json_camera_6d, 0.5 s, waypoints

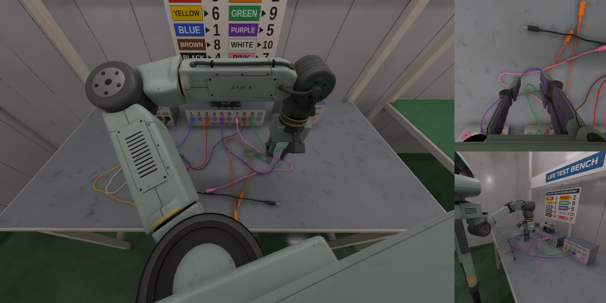R 157 13 485, -1 61 79, -100 1 -1, 36. Base. Head -18 52. Camera 525, 0 -62 -79
{"arm": {"position": [0.157, 0.013, 0.485], "rotation": [0.014, 0.791, -0.612, -1.000, 0.008, -0.013], "gripper": 0.036}, "base": [0.000, 0.000, 0.000], "head": [-0.315, 0.906]}

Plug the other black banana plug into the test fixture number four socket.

{"arm": {"position": [0.219, 0.036, 0.462], "rotation": [0.013, 0.788, -0.615, -1.000, 0.014, -0.004], "gripper": 0.036}, "base": [0.000, 0.000, 0.000], "head": [-0.315, 0.906]}
